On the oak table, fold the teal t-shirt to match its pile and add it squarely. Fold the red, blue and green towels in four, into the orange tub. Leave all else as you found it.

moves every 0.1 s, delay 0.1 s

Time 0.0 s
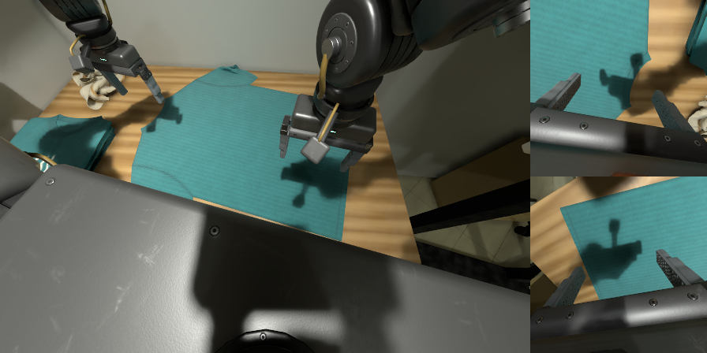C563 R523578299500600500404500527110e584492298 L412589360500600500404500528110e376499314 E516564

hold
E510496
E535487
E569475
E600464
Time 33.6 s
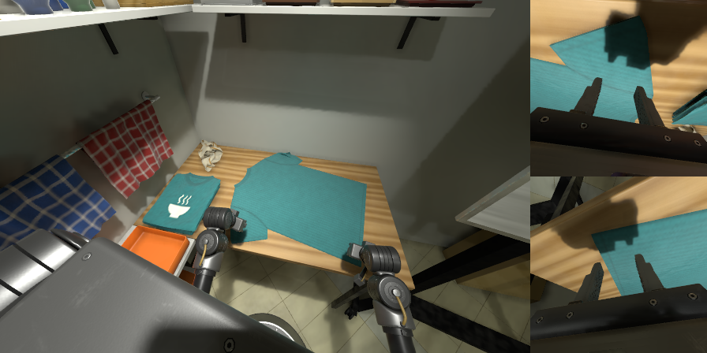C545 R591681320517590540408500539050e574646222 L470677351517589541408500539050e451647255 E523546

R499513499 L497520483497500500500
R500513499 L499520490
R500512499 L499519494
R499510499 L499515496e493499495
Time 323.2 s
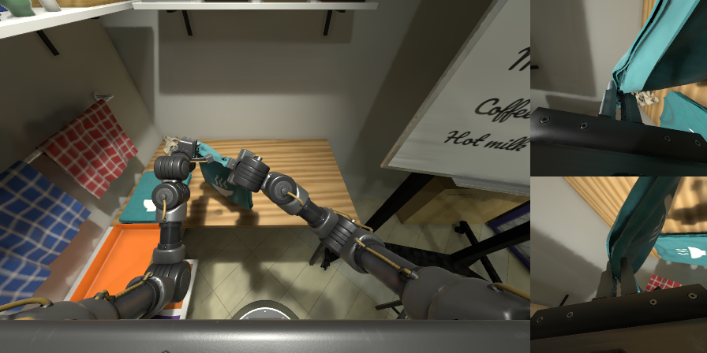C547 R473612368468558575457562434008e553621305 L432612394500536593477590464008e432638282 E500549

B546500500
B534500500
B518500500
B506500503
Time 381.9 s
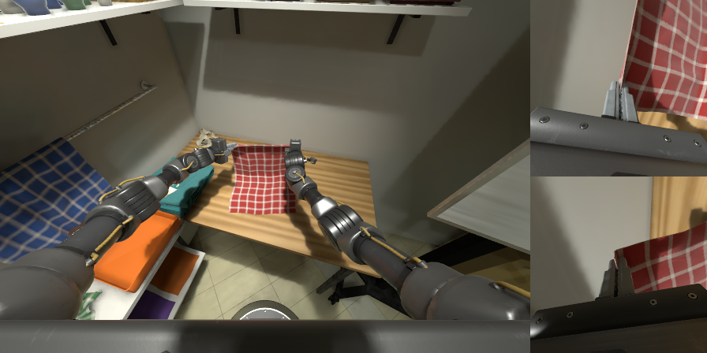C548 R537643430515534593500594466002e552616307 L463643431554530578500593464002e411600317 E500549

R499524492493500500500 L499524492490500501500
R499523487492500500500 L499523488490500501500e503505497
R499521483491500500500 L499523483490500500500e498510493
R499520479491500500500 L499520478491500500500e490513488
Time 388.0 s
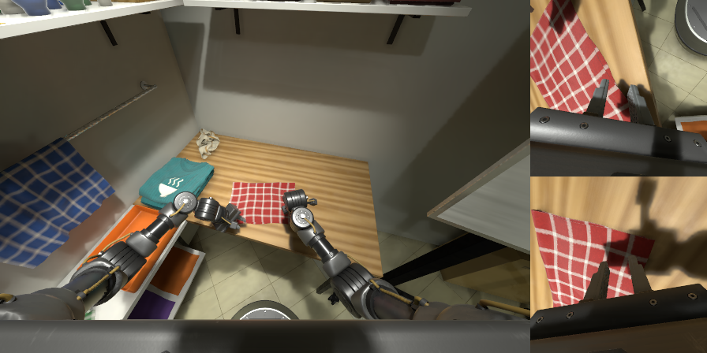C548 R530688361505595531536527411031e560640274 L473688345547587517433547443030e401628286 E500549

R496500502495491498500 L511500489505516507500
R496501502495491499500 L510500488505516507500
R496501501495491499500 L510501487504516507500
R495500501495491498500 L510501488504517507500
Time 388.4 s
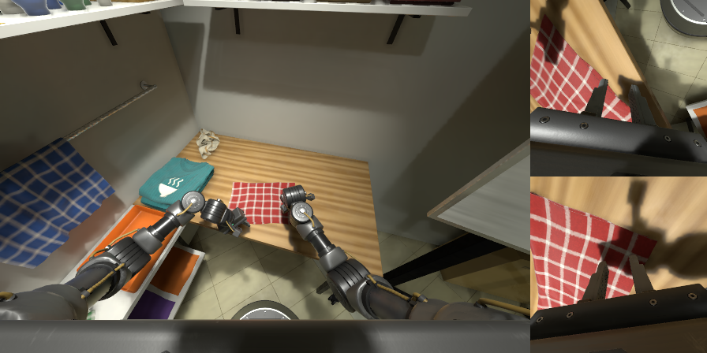C548 R528688362504597525548520415034e557638277 L477688340542590513418543463033e403627288 E500549

R496500501495491498500 L511500489504516507500
R496500502496491499500 L510501488504516507500
R496501502495491499500 L510501488505516507500
R495500501495491498500 L510501488505516507500e509496511
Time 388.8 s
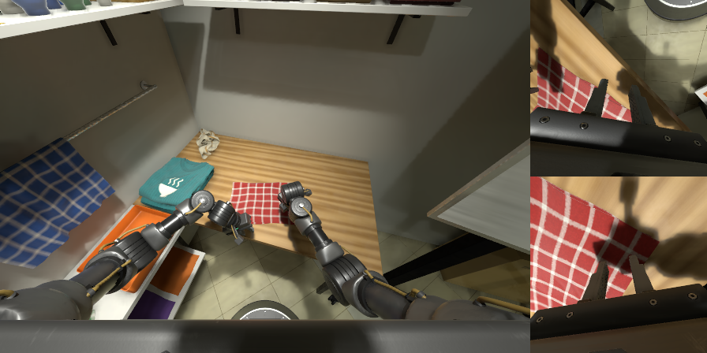C548 R526689362503598519559514420034e554637279 L481689336535593510408536485033e407626292 E500549

R495500501495491498500 L511500488504516507500e509492515
R496501502495491498500 L511500489504516507500e509489518
R496501502495491499500 L511501488504516507500e509488518
R496501501495491499500 L511501488504516507500e510487518
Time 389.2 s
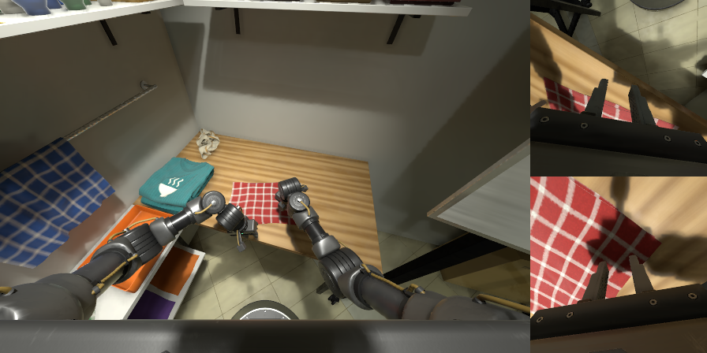C548 R525689363504599512569506428034e552634284 L486689331528596509404527509033e411623297 E500549

R496501501495491499500 L511501488505517507500e512487518
R496501502496491498500 L510501488505516507500e515490515
R495501502496491498503 L510501488504516507503e517491514
R495501501495491498500 L511500489504516507500e519489515
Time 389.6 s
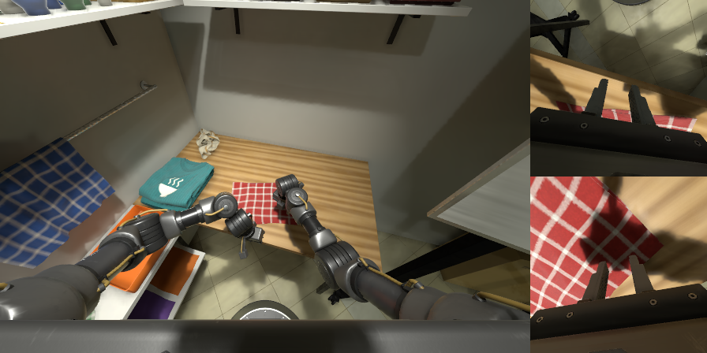C548 R523689364505600507578500437034e549632287 L490689326521597510407517532033e415619304 E500549

R496501502495491499500 L511501489504516507500e519487516
R497501501496493499500 L509501491504512505500e516489513
R498500501497495499500 L506501494502509504500e512492510
L502500496501505502500e507495505
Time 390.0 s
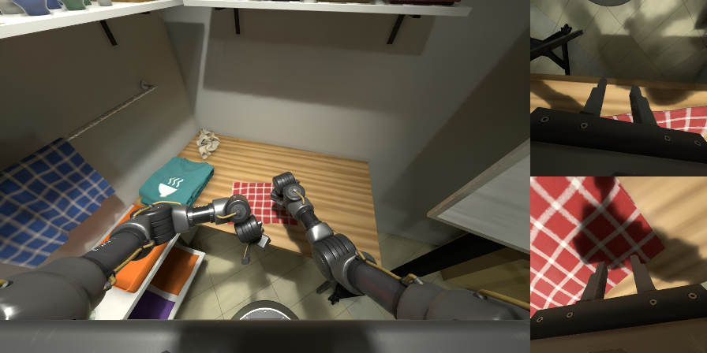C548 R521690364506600501584495446037e547628291 L494690322515598512414507550036e422614309 E500549

hold
L500500499500500500500
hold
hold
hold
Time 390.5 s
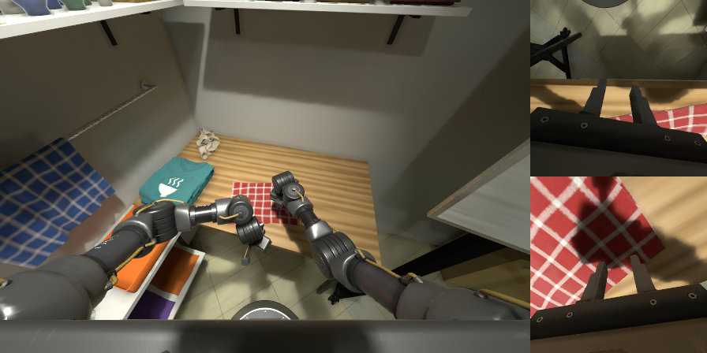C548 R521690364507600500585495447037e547628293 L494690321514598512415505553036e424613311 E500549

R500500500501503501497 L498499507501500500497
R500499501503507501495 L495498515502500500495
R501498501504511501500 L491498524503500500500
R502498501505514502497 L489497530504501500497
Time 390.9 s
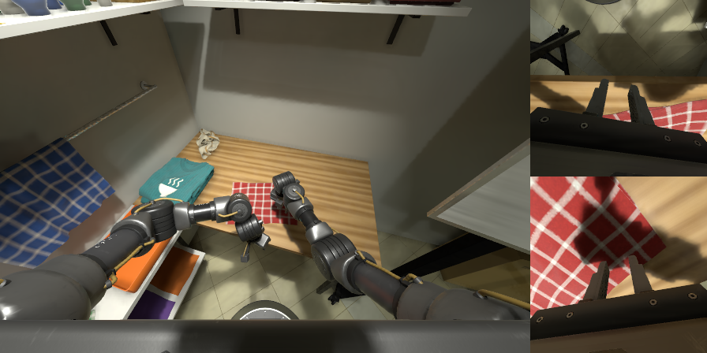C548 R521690365506600502581497442032e547628292 L493690325514598514415504553031e423612311 E500549

R502498502506515502500 L488497533505501500500
R501498502506515502497 L488498533505500499497
R501499502505515502500 L489498532505500499500
R501499502505516502497 L488498533505501499497
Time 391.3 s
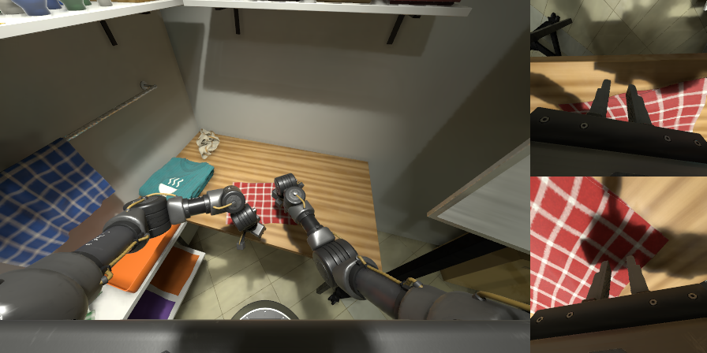C548 R522689365504600509568504427026e548631289 L488689338514597520416502554025e419609313 E500549

R502499503506515502500 L488499533504501500500
R501500502506515502497 L488500533504501500497e494490506
R501501502505515502500 L488500533505500500500e494490506
R501501502505515502497 L488500532505500499497
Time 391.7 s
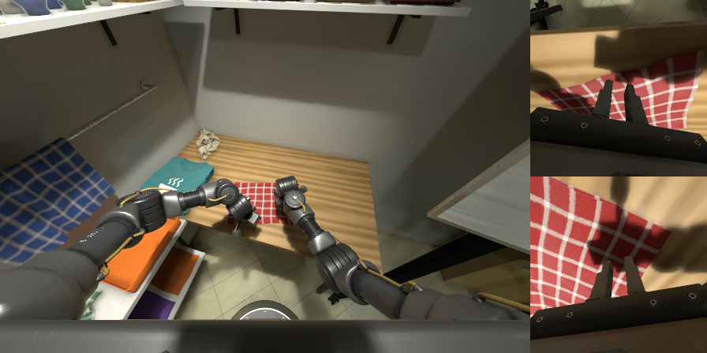C548 R522689366504599516550512414020e549632286 L484689352515596525416499555019e416606315 E500549

R502501502506515502500 L488501532505500499500
R502501502506515502496e499503494 L488501533505501500496
R502502502506515502500 L488501533505501500500
R501502502505515502500 L489501533505501500500
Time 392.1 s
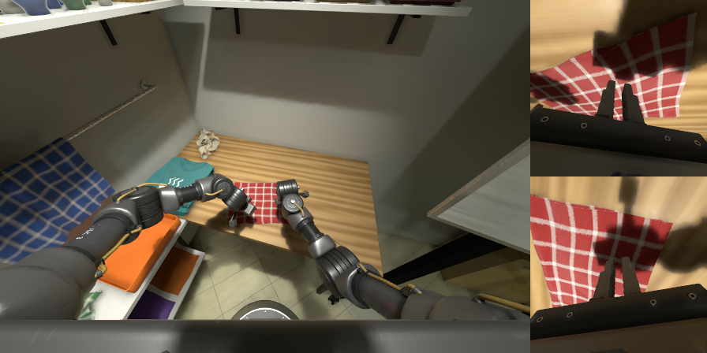C548 R523689367505597522530520407013e550634284 L479689365515594531417495555012e415603316 E500549

R501502502505515502500 L488502534505500499500
R501502503506515502496 L487501536505500499496
R501502502506515502500 L485501538504501500500
R502502502506516502500 L485502541504501500500
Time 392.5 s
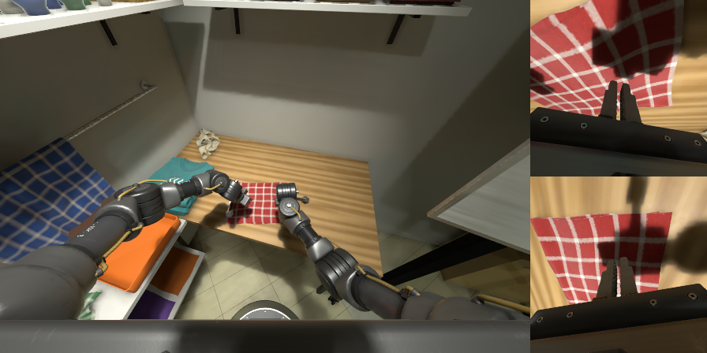C548 R523690368507596529510528404007e549634283 L474690379517592537417493555007e416602318 E500549

R502503502505516502500 L486503541505501500500
R502505503505515502493 L487503538505500499493
R501506502506515502500 L489504531505500500500
R500507501506514501500 L491506523505500500500
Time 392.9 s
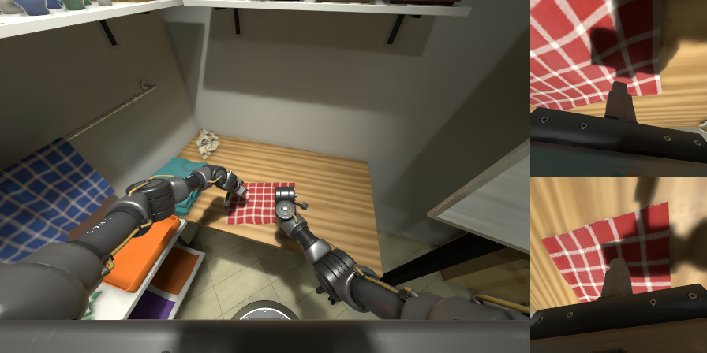C548 R524692369511593534488535407000e548634282 L468691395517589542418490556000e423600320 E500549

R500510500504511501500 L496510512
R501512501502506501500 L498513504502500500500
R501514500 L500515501
R500514500e500500500 L500515500501500500500
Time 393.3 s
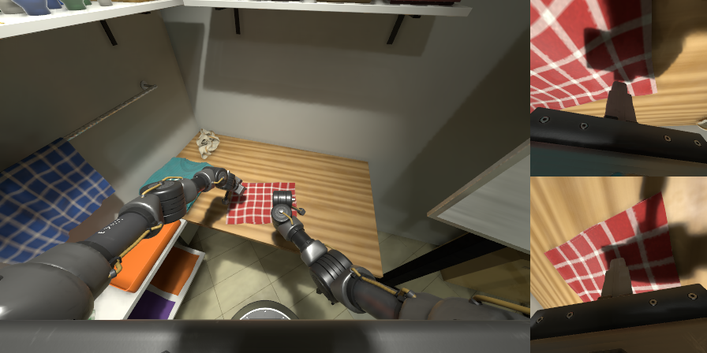C548 R524696370514592536475539411000e545634282 L467695400518587545418488556000e431601320 E500549

R499512500 L501512500
R500508500 L500508500
R499504499 L501504500
hold
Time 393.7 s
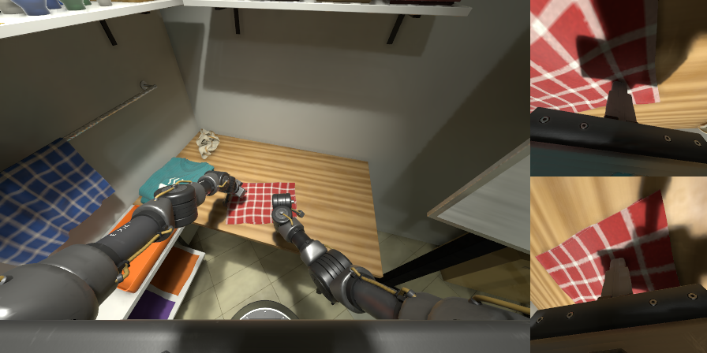C548 R524700370514592537476539411000e545634282 L467700400518587546418488556000e439604318 E500549

hold
hold
R503501501500498500500 L500502496500498500500
R506501502500495500500 L499501491500495500500
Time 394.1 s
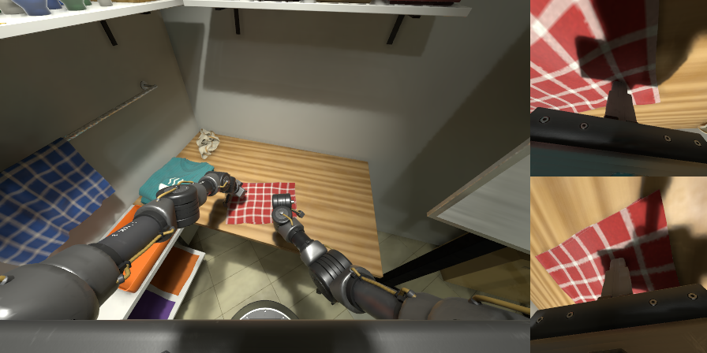C548 R524700370514592537476539411000e545634282 L467700400518587546418487555000e440604318 E500549

R509501504500492500500 L499501485499491500500
R510501505500489500500 L500501482499489500500e472505496
R511501506500488500500 L501501481500488500500e477505495
R512501506500488500500 L502501481500489500500
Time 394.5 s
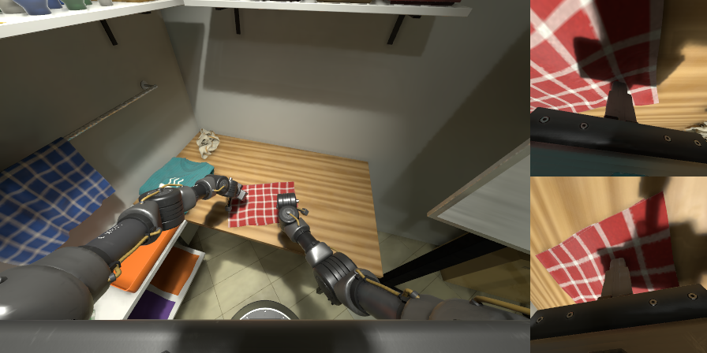C548 R527700371510592538487540409000e548635280 L467700394512587547412487545000e430606317 E500549

R511501507500488500500 L502501480500489500500
R510501506500488500500 L502501480500488500500
R508501506500488500500 L503501480500488500500
R508501506500488500500 L504501480499488500500
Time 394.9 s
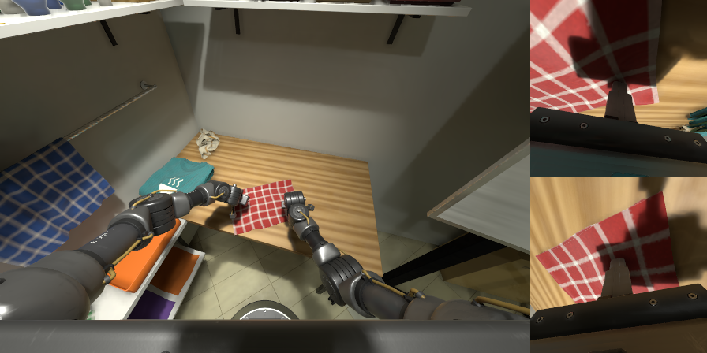C548 R531700374503592540502540408000e552636280 L468700386504587549405487530000e423608314 E500549

R508501507500488500500 L504501480499488500500
R508501507500489500500 L505501480500488500500
R507501507500489500500 L505501480500488500500
R506501507500488500500 L506501480500488500500
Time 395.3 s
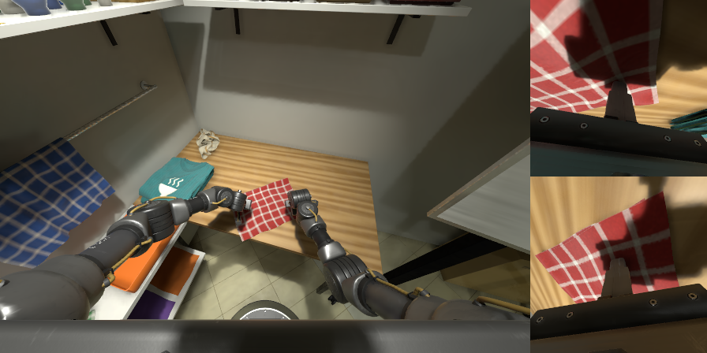C548 R534700376497592540516540410000e555636280 L469700379496587549402488514000e421612311 E500549

R505501507500488500500 L507501480500488500500
R505501507500488500500 L508501480500489500500e507509493
R504501508500488500500 L508501480499488500500
R504501508500488500500 L508501480499488500500
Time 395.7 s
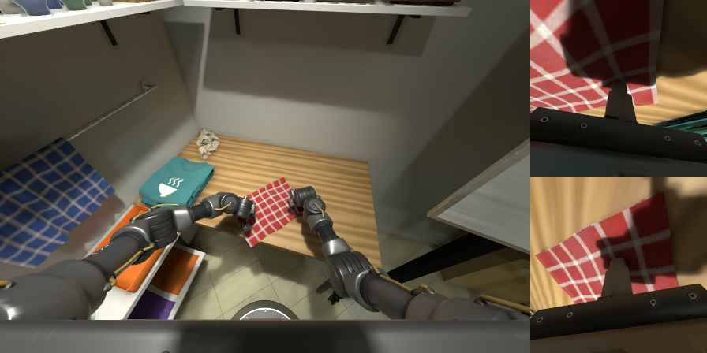C548 R536700379490592539531540414000e557635283 L472700371489587548401488498000e422617308 E500549

R503501507500488500500 L508501481500488500500
R503501507500489499500 L509501481500488500500
R502501506500489499500 L510501481500488500500
R502501506500488500500 L510501481500489501500
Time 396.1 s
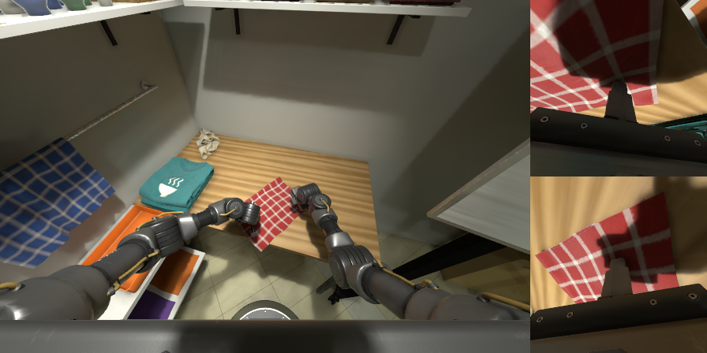C548 R537700382485592537545539420000e559633287 L475700363481587545402488482000e426621304 E500549

R501501506500488500500 L511501481500489501500
R501501506499488500500 L512501481499488500500
R500501506499488500500 L512501481499488500500
R499501506500488500500 L512501482500488500500
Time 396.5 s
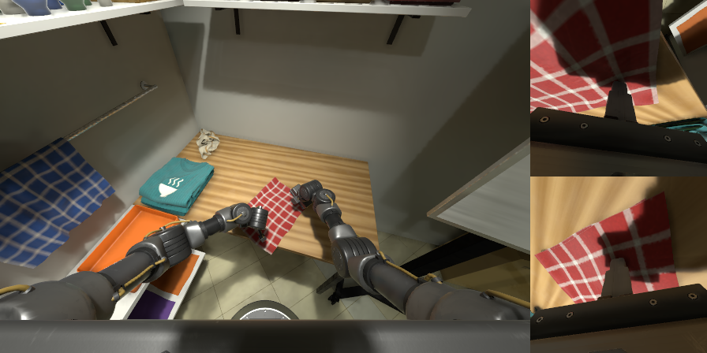C548 R537700384479592533558539428000e561630292 L479700355474587541407488466000e431626299 E500549

R499501506500489500500 L513501482500488500500
R499501505500489500500 L513501483500488500500
R498501505500488500500e501488514 L514501483500488500500
R497501504500488500500 L514501483500488500500
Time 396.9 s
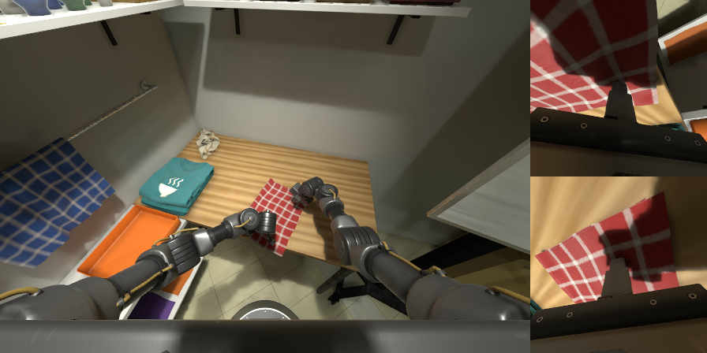C548 R537700386474592529568539438000e563625298 L484700348467587536414488451000e438629294 E500549

R497501504500489500500 L514501483500489500500
R497501503500489500500 L514501484500489500500
R497501503500491500500 L512501488500491500500
R497501502500493500500 L509501491499493500500
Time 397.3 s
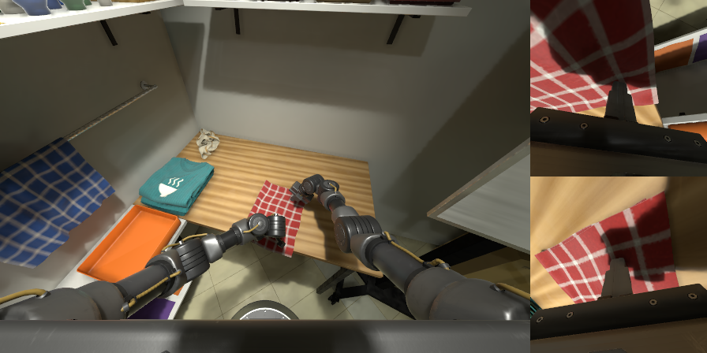C548 R536700387470592525577539450000e564620304 L489700342462587531422488438000e445631290 E500549

hold
L502501499
hold
hold
R500495501 L500494500
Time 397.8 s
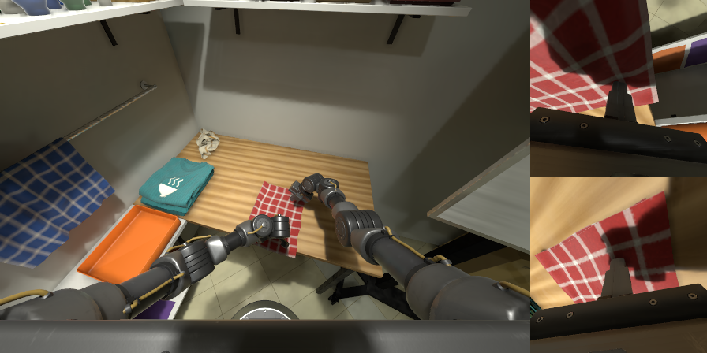C548 R535700387469592524579539453000e564617307 L491700340461587529425488435000e448631289 E500549

R500488501500501500510 L500488501501500500510
R499483500502504501507 L500483502502499497507
R498482498504507503509 L500482502504499493509
R497484493505511504500 L498484502506498489500
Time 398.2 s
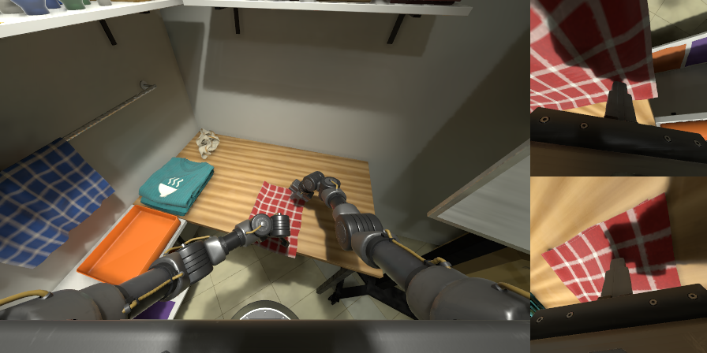C548 R535696387469592525578540452003e564620304 L491696340462588530425489434000e446632288 E500549

R497487488506514505510 L497487503507498487506
R495491482507515505500 L495490506508497486500
R495492479508515505506 L494493507508497486506
R494493476507515505500e490527448 L492494508508497486500
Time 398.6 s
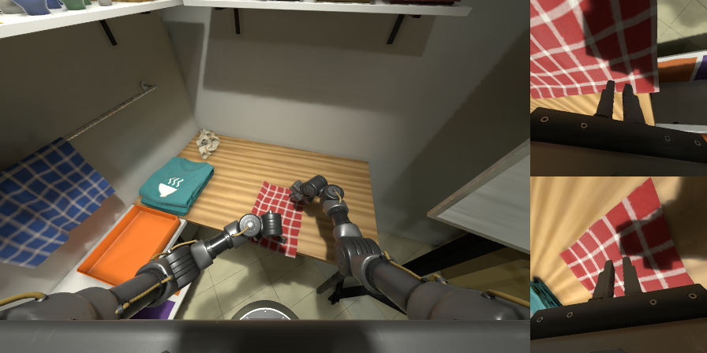C548 R534691383469587538567548443014e563632289 L490690341476590537427508432014e436635285 E500549

R494494473507515505505 L491494508508498486505
R493495472507515505500 L490495508508497486500e465495503
R492496472508515505506 L491496508508497486506e465491506
R493497474508515506500 L492497508508498486500e464488508
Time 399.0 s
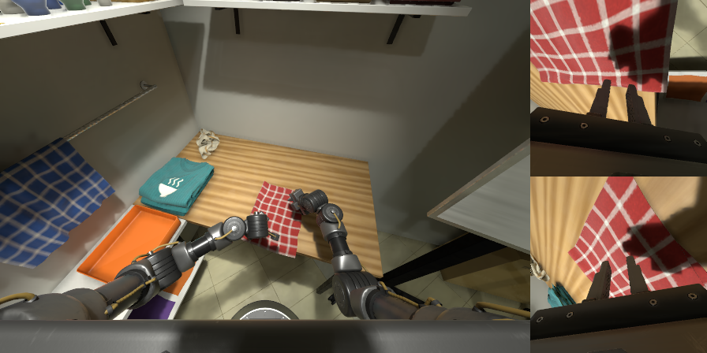C548 R532688373473581552551558436025e560641269 L487688345492588546433529431025e423634285 E500549

R494498476508515505505 L492498508508498486505e464486509
R495498477507515505500 L493499507508498485500e466485510
R495498478507515505505 L494499506507497485505e469484509
R495499479507515505500 L493499506507497486500
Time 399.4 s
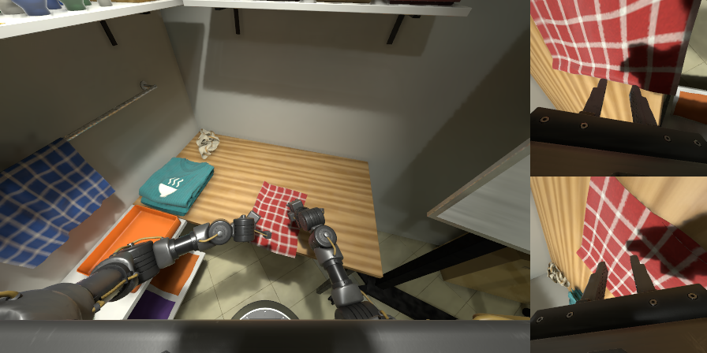C548 R529687363479573565533567434036e558646252 L484687348507583555444549434036e409629289 E500549

R495499480508515505506 L494498507508498486506
R495500479507515505500 L494499507508498486500
R496499481507514504500 L494499506507498487500
R497500487504509502500e493499486 L495500503505498491500
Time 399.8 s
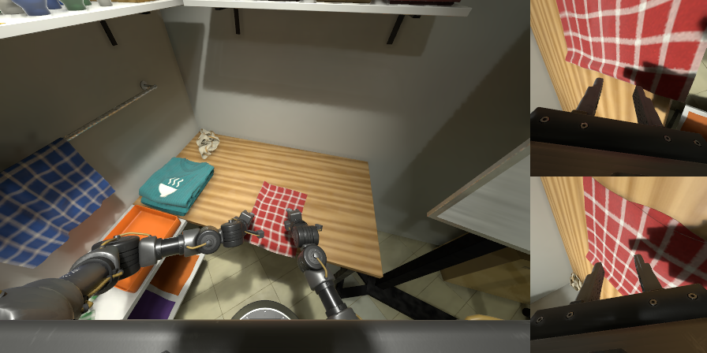C548 R527687355488565575514576436047e553646239 L481686350520574564458566438047e400624290 E500549

R499500495502504501500e508501499
R501500500501502500505e517502506 L501500501501500499505
R500501495502505502500e506501498 L500500503502499496500
R497501486504510503506e490499486 L497501505505498491506e494500495
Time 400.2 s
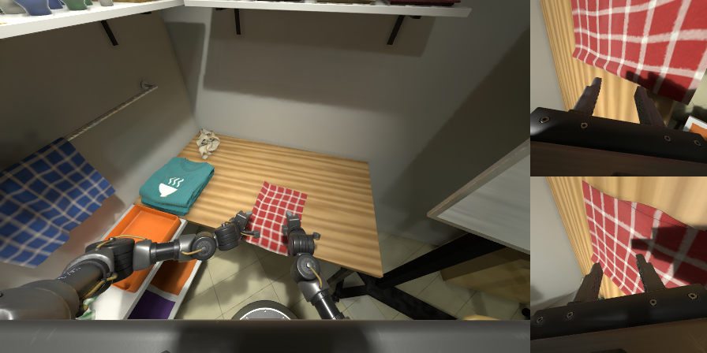C548 R527686352494562578507579439052e554646236 L480686351525569568464571440052e398624289 E500549

R494501479506513504500 L493501505507498487500e493502491
R493500478507515504500e480496480 L491500505509498486500e494504489
R496501482506513504500e486497486 L493501505507498488500
R498501488505509503500e492498492 L497502504505498491500
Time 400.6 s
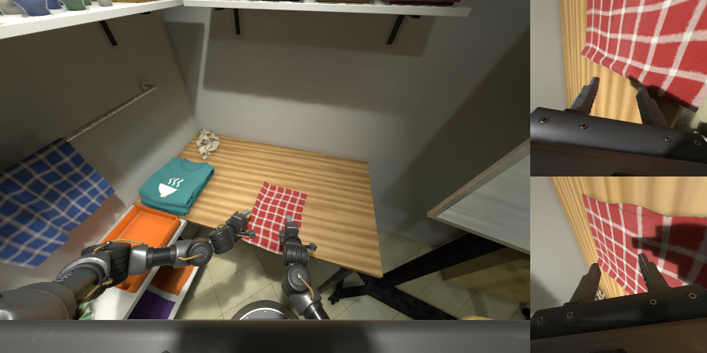C548 R525687345504556583493583445058e549645230 L478687354533559574478581445058e395625286 E500549

R500501494503505502500e496499497 L500501504503499495500
R500501497501502501503 L500501501501499498503
hold
L499499499500500500500
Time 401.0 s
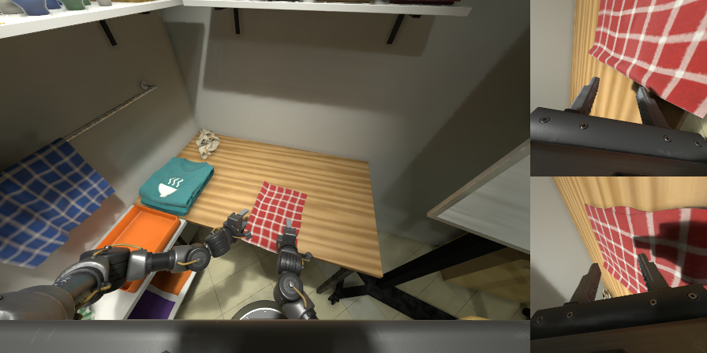C548 R524687341509552585485585449058e547645227 L477687355536553577486585449060e394626284 E500549

hold
hold
hold
hold
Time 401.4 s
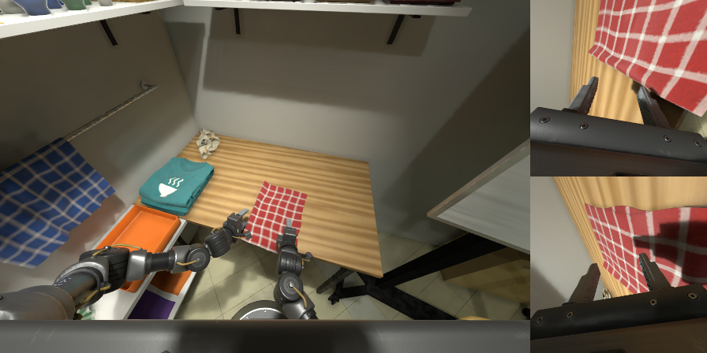C548 R524687341509552585485585449061e547645227 L477687355537553577486585449061e394626284 E500549

Re509502507 L500500500
Re517504512
Re516503511
hold
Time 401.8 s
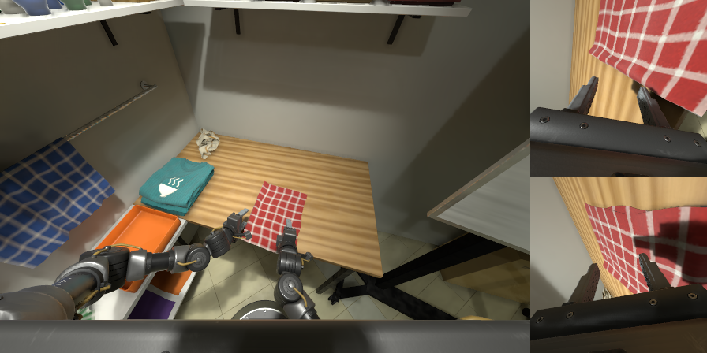C548 R524687341510552585486585449061e550645229 L477687355537553577486585449061e395626284 E500549

hold
R499500500
hold
hold
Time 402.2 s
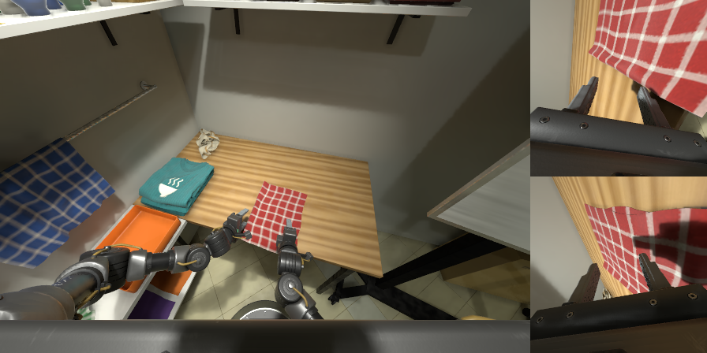C548 R524687341509552585485585449061e552646231 L477687355536553577486585449061e394626284 E500549

hold
B495500500
B482500500
B467500500
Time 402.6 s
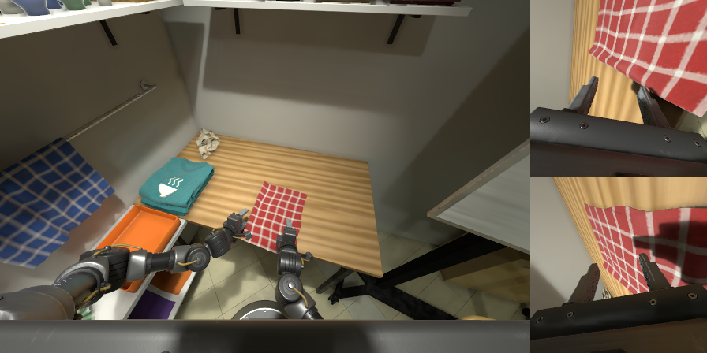C548 R524687341509552585485585449061e552646230 L477687354536553577486585449061e394626283 E500549

B456500500
B450500500
B452500500
B461500500
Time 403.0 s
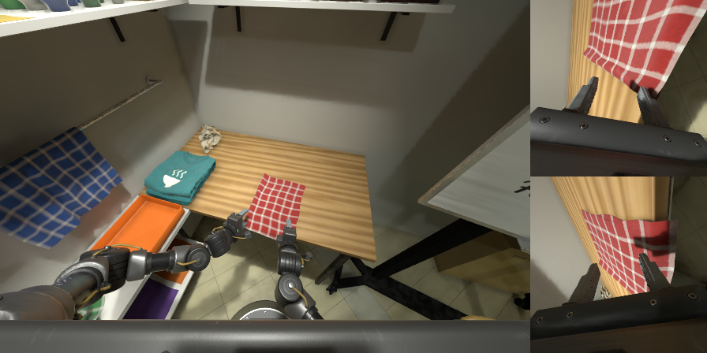C548 R524687342509552585485585449061e552646231 L477687355537552577486585449061e394626284 E500549

B476500500
hold
hold
hold
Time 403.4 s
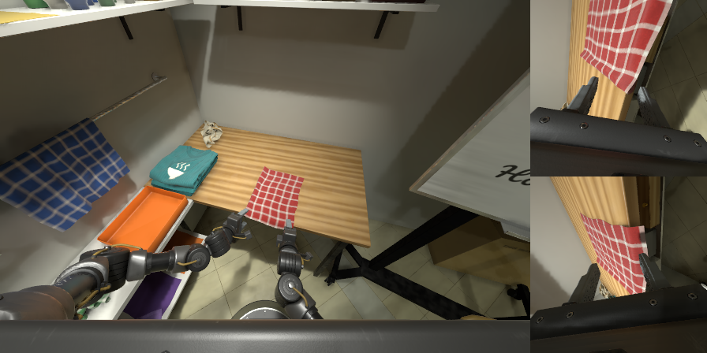C548 R524687342509552585485585450061e552646232 L477687355536552577486585449061e394626285 E500549

hold
hold
hold
hold
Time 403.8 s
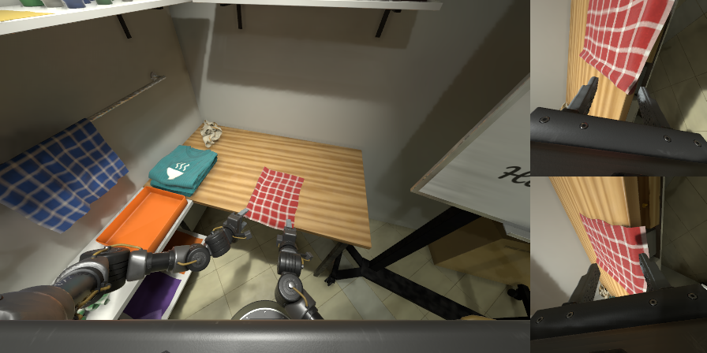C548 R524687341509552585486585449061e552646231 L477687355537553577486585449061e394626284 E500549

hold
hold
hold
hold
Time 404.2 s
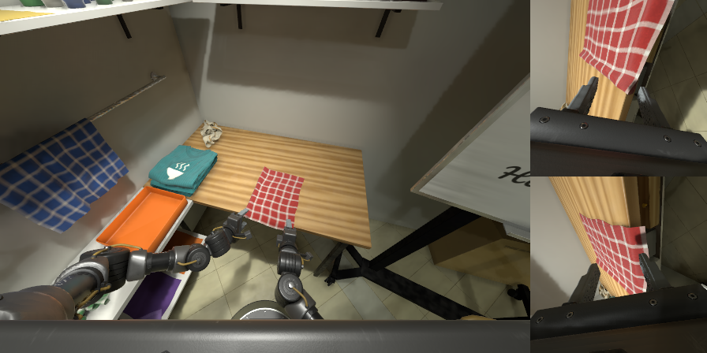C548 R524687341509552585485585449061e552646230 L477687354537553577486585449061e394626283 E500549

R501505499 L500505500
R502512499500500500504 L500512501500500500504
R502519500 L501520502
R502523500 L501523502
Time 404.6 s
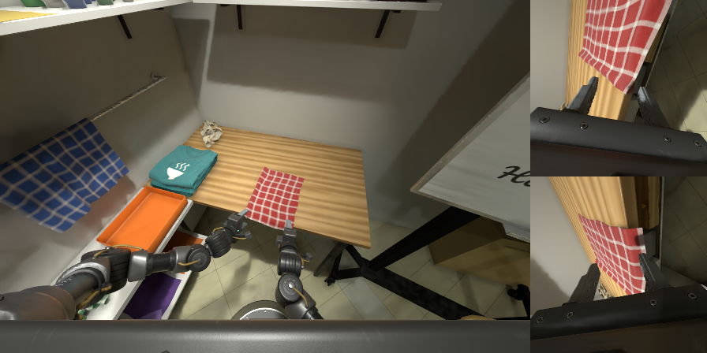C548 R524689341509552585486585449061e553646231 L477689355537553577486585449061e396627283 E500549

R502524501 L501524503
R502522504 L501521505e515505502
R503517509 L502518510e515503505
R504513514 L504512514e515502507
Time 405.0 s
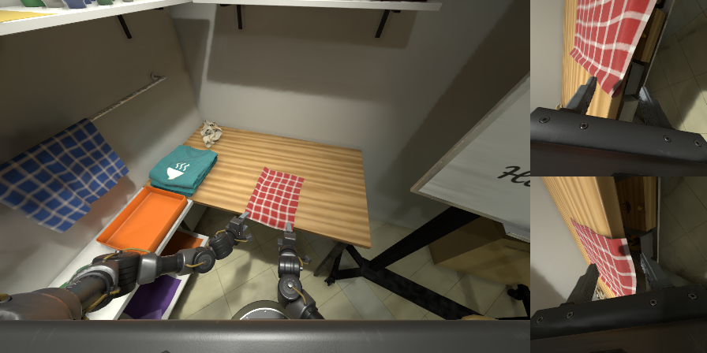C548 R525699342510552585486585450065e552646233 L477699356537552577486585449065e401630283 E500549

R505507518 L505507518e514501508
R505503519 L506502519e513499510
R505500517 L504500517e510498509
R504499512499500500489 L503499511500500500489e507499507
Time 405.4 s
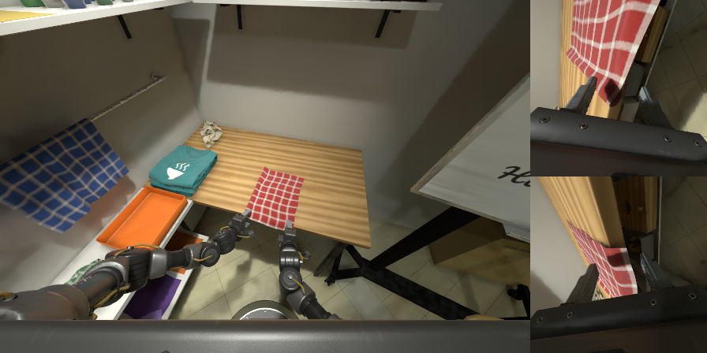C548 R527702348509552585485585450065e552646240 L479702363537552577486585449065e407630285 E500549

R501495505 L501496505
R500492499500500500478 L501492500500500500475
R499490496 L499490497
R499490496500500500485 L498490496500500500477
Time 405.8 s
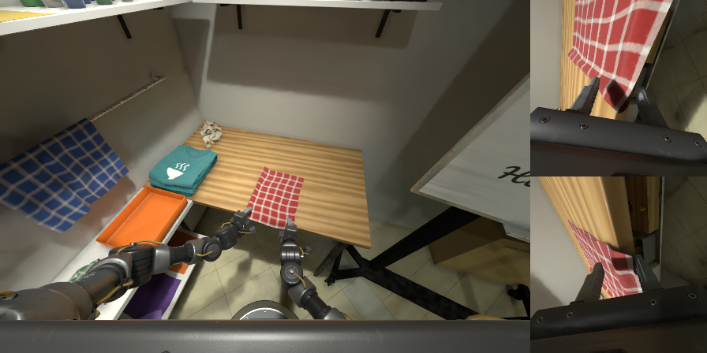C548 R528701351509553585485585449041e553646241 L480701366537552577486585449049e408629287 E500549

R499491497 L499491497
R499492498500500500488 L500492498500500500487
R500496499
R500499500500500500486 L500499500500500500486
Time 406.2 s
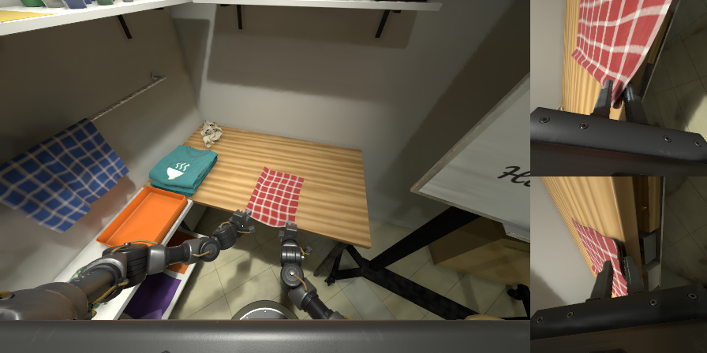C548 R527697350509553585485585449015e553646240 L480697364536553577486585449014e405628287 E500549

R500503499 L500502499
R500504498 L500504498
R500503498
hold
